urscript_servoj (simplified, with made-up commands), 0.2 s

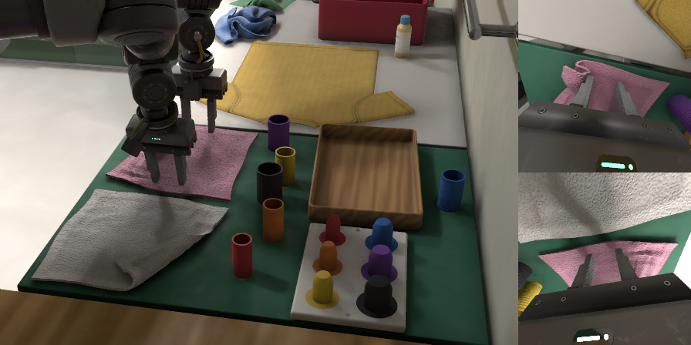R joints 96 -6 -122 102 -48 -5 116, 422 49 27, 3 17 -98, -98 18 0, 39. L joints 96 32 -123 112 -60 -6 66, 459 248 25, 0 0 -100, 98 -18 0, 39. Torso joints 687. Camera 621 -1042 716, -3 85 -53, 100 3 -1
right: servoj([1.6739, -0.1070, -2.1268, 1.7727, -0.8404, -0.0862, 2.0211])
right: rq_move(165)
left: servoj([1.6698, 0.5639, -2.1502, 1.9552, -1.0535, -0.1088, 1.1566])
left: rq_move(165)
set_torso([0.687])

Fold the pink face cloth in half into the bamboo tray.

right: servoj([1.6691, -0.1147, -2.1238, 1.7622, -0.8423, -0.0761, 2.0218])
left: servoj([1.6675, 0.5741, -2.1521, 1.9611, -1.0521, -0.1147, 1.1600])
